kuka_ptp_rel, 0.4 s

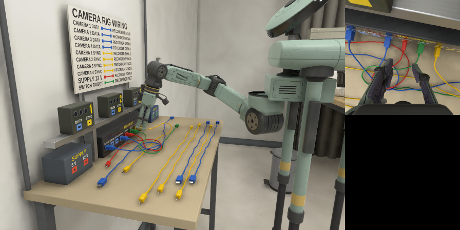R joints 55 104 -71 108 98 -92 45, 734 17 91, 27 4 -96, 17 -98 0, 47. Torso joints 580. Base. Camera 336 999 381, 25 -94 -23, -97 -26 0

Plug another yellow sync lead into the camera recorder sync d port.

PTP_REL {A1 -6.73, A2 0.10, A3 1.45, A4 4.24, A5 2.70, A6 1.21, A7 -4.75}
GRIP(56.2)
SET_torso({t1 1.0})
